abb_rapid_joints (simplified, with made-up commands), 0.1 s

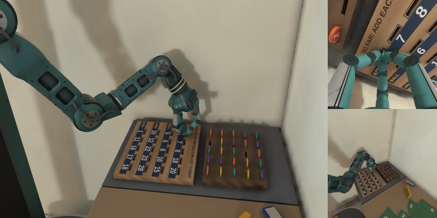R joints -54 24 90 -27 -82 -141, 408 356 33, 3 0 -100, -98 -18 -3, 2, tips 0 -12 152, 7 4 150, -7 4 150. Torso joints 523. Base. Camera 679 -511 628, -32 81 -49, 94 35 -4
MoveAbsJ [-53.6,24.2,90.1,-27.4,-82.2,-141.0], v10, fine, tool0;
g_MoveTo 1.6;
Set_thumb [0.0,-12.2,152.4];
Set_index [6.5,3.8,150.0];
Set_middle [-6.5,3.8,150.0];
Set_torso [523.0];
Set_base [0.0,0.0,0.0];

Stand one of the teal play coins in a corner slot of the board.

MoveAbsJ [-53.6,24.1,90.0,-27.4,-82.1,-140.9], v20, fine, tool0;
g_MoveTo 2.9;
Set_thumb [0.0,-12.6,152.2];
Set_index [7.6,4.3,150.1];
Set_middle [-7.5,4.3,150.0];
